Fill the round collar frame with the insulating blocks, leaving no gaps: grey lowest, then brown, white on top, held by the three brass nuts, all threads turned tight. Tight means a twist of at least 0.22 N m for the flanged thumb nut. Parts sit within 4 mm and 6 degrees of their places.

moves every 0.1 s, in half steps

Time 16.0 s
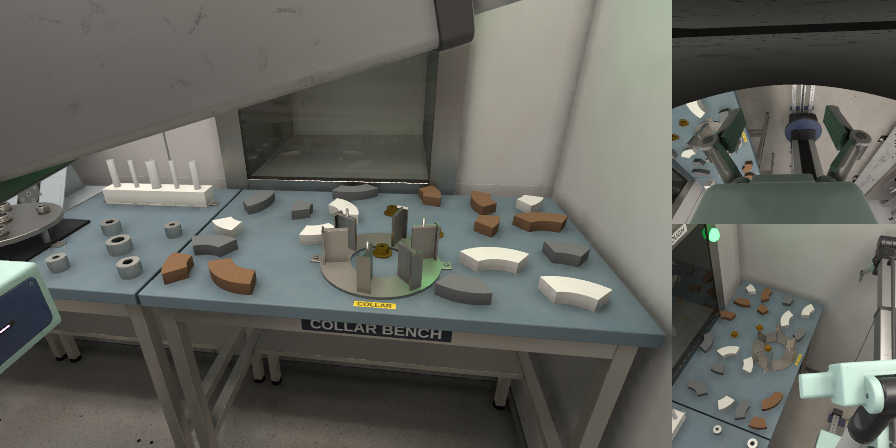C526 R591529312500600500484500401096e566478311

hold
R492502512500498500500
R482506528500496500500
R461512561500490500500
R436520594500484500500
R418532622500478500500
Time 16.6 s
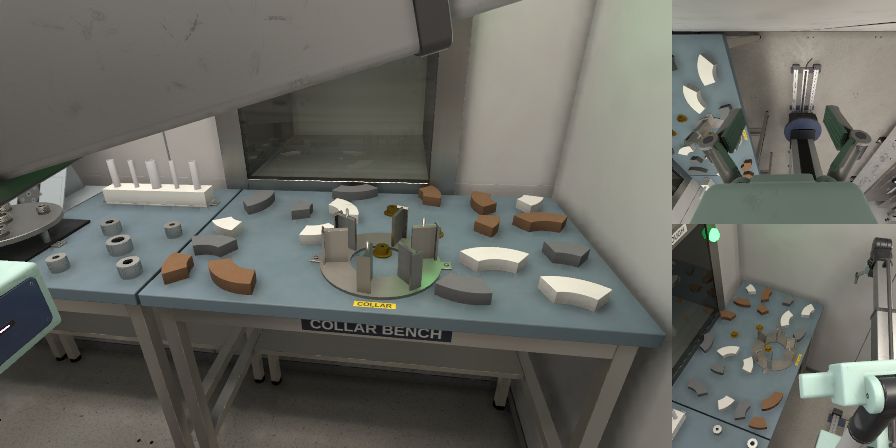C526 R586530319500600500489500401096e562479317

R407542640500474500500
R405552645500470500500
R405560645500468500500
R405566645500466500500
R404568643501466502500
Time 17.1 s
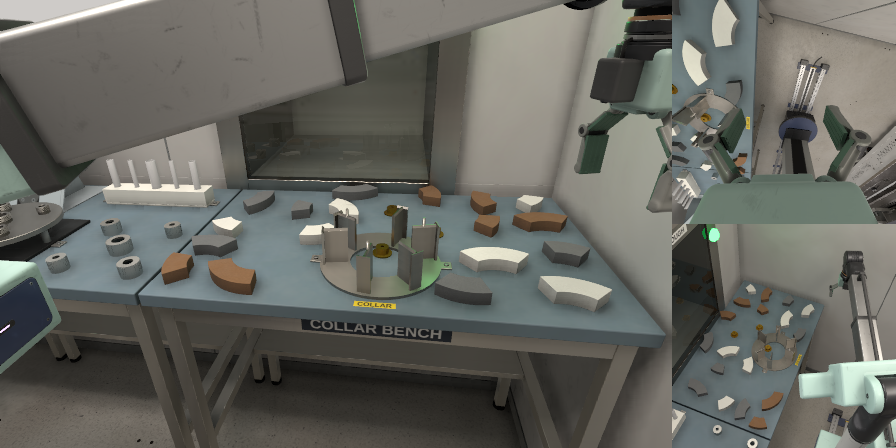C526 R567540348500600499509499400096e544488342

R404568643501464502500
R404570643503464501500
R405570645502462499500
R405570645502462499500
R405570645500462500500
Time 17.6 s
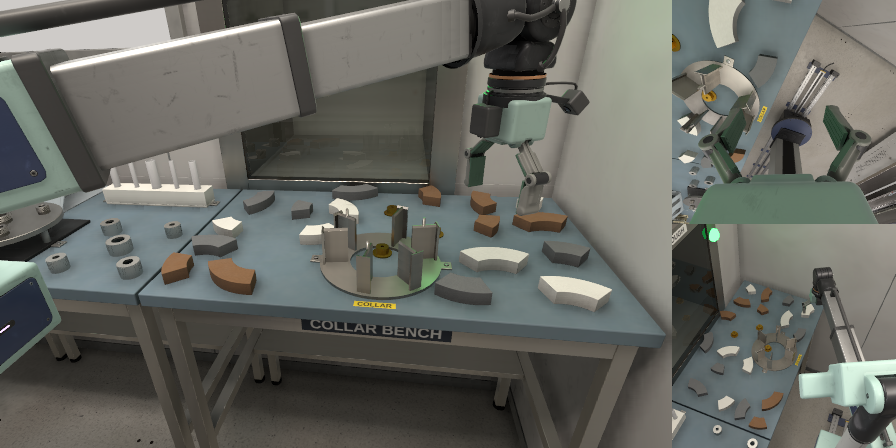C526 R549554376500600500533500406096e526501366

R404568643500464500460
R404566643501464502460
R402560644501466502460
R405552645501466502460
R406544642502468499500
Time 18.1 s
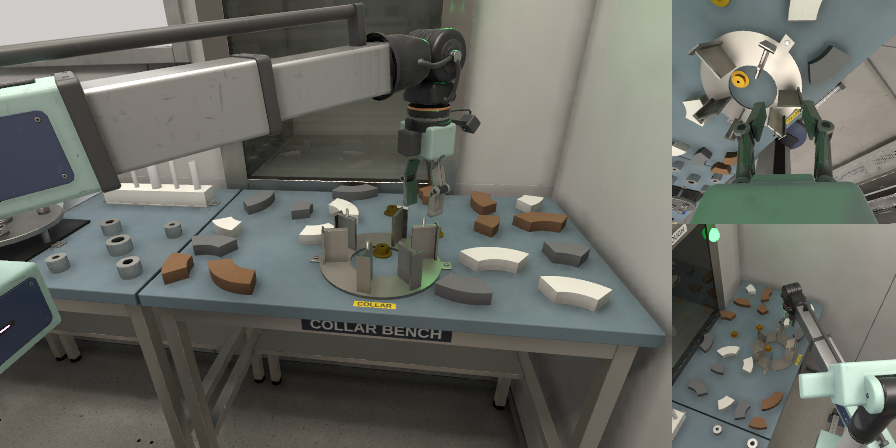C526 R530567405500600499555500417044e509512391

R418532622502474499500
R438524591502480499500
R462518556
R482516528501494502500
R494514511
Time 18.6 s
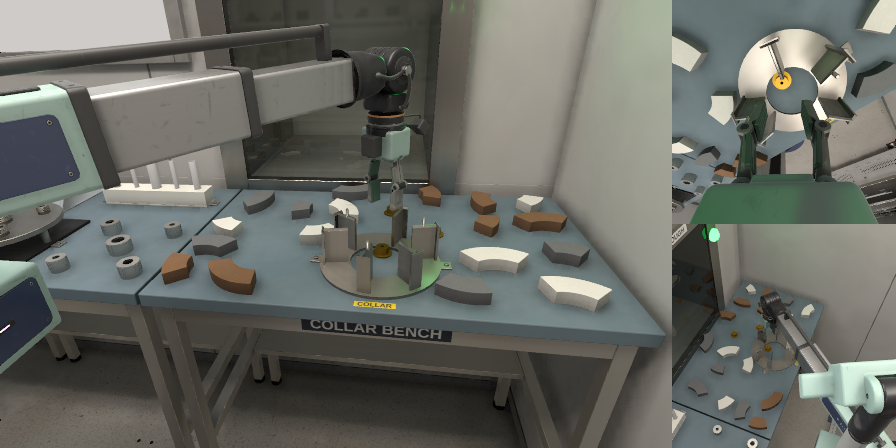C526 R518572423500600500566499425044e499516406

hold
hold
hold
R500504500
R499524498
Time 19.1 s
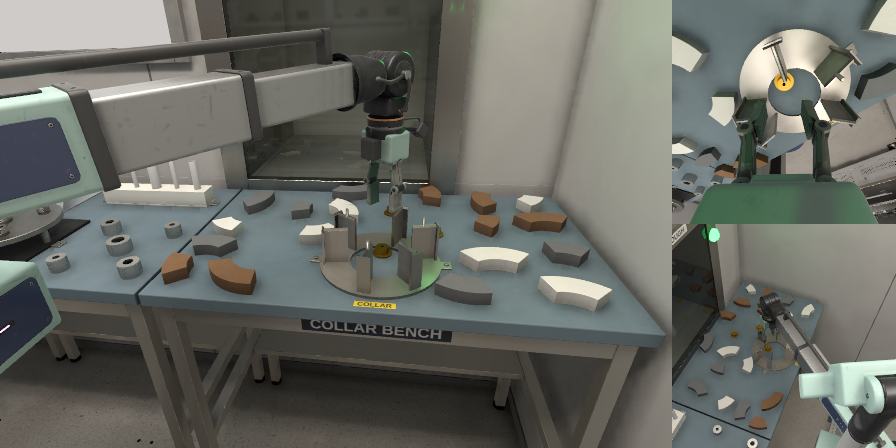C526 R518573423500600500566500425044e499517407

R499548498
R499564498
R500570500
R500568500
R500568500
